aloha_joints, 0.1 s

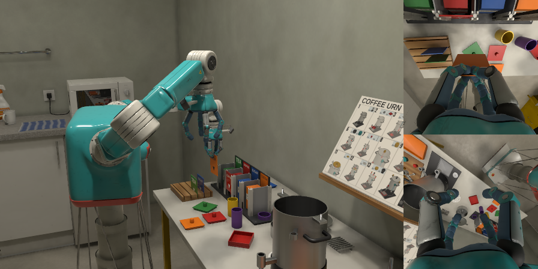R joints 110 99 -69 111 125 -114 -45, 313 -392 478, 0 0 -100, 0 100 0, 60, tips 0 -37 123, 36 0 123, 0 36 123, -36 0 123. L joints 81 54 -68 103 -86 89 31, 455 186 236, -1 -5 -100, 82 -57 2, 1, tips 0 7 122, 7 0 122, 0 -7 123, -7 0 122. Torso joints 453. Base. Camera 105 -1593 784, 16 96 -24, 98 -17 -2
[1.413, 0.946, -1.188, 1.798, -1.498, 1.556, 0.534, 0.01, 0.000, 0.007, 0.122, 0.007, 0.000, 0.122, 0.000, -0.007, 0.123, -0.007, 0.000, 0.122, 1.923, 1.721, -1.202, 1.942, 2.177, -1.989, -0.791, 0.47, 0.000, -0.037, 0.123, 0.036, 0.000, 0.123, 0.000, 0.036, 0.123, -0.036, 0.000, 0.123, 0.453, 0.000, 0.000, 0.000]

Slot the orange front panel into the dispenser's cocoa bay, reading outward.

[1.464, 0.793, -1.197, 1.592, -1.512, 1.557, 0.486, 0.00, 0.000, -0.018, 0.102, -0.026, 0.000, 0.091, 0.000, 0.028, 0.090, 0.026, 0.000, 0.091, 1.923, 1.721, -1.202, 1.941, 2.177, -1.989, -0.792, 0.47, 0.000, -0.037, 0.124, 0.037, 0.000, 0.123, 0.000, 0.037, 0.123, -0.036, 0.000, 0.123, 0.453, 0.000, 0.000, 0.000]
